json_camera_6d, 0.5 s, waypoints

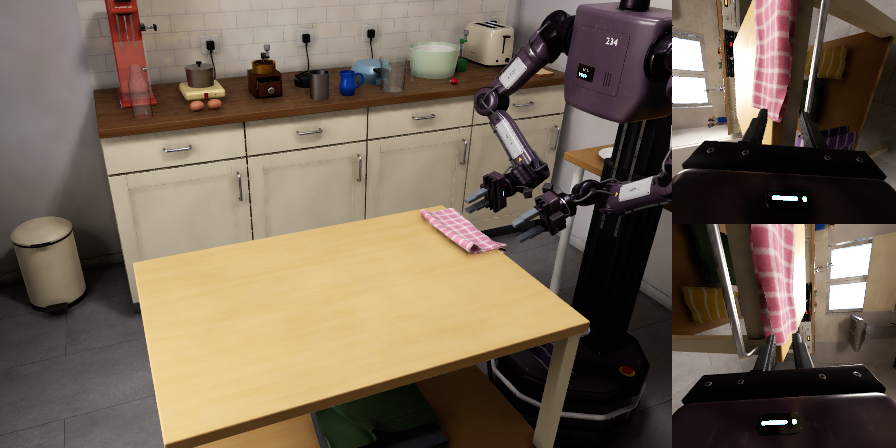R 395 -57 1725, -85 42 -31, -20 -82 -53, 23. L 497 18 1583, -87 49 2, 42 71 56, 46. Base. Camera 1597, 0 -88 -47
{"right": {"position": [0.395, -0.057, 1.725], "rotation": [0.480, 0.390, -0.786, -0.204, -0.821, -0.532], "gripper": 0.023}, "left": {"position": [0.497, 0.018, 1.583], "rotation": [-0.260, -0.500, 0.826, 0.415, 0.714, 0.564], "gripper": 0.046}, "base": [0.000, 0.000, 0.000]}

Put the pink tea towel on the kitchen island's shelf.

{"right": {"position": [0.412, -0.049, 1.731], "rotation": [0.492, 0.402, -0.773, -0.045, -0.874, -0.483], "gripper": 0.037}, "left": {"position": [0.492, 0.028, 1.590], "rotation": [-0.243, -0.469, 0.849, 0.117, 0.854, 0.506], "gripper": 0.046}, "base": [0.000, 0.000, 0.000]}
